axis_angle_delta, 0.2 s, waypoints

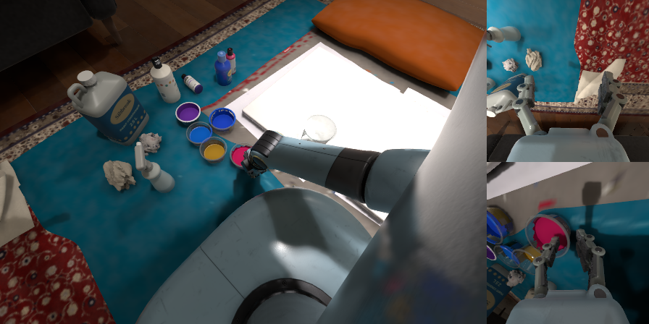R 316 -255 53, 30 -9 -95, -92 24 -31, 32. L 538 242 345, -5 0 -100, 0 100 0, 104. Head -46 65. Camera 144 -43 666, 29 -30 -91, -72 -70 0

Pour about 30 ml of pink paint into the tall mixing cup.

right position: 0.2 -0.1 -0.6
left position: 0.0 0.0 0.0
head: -0.1 0.0
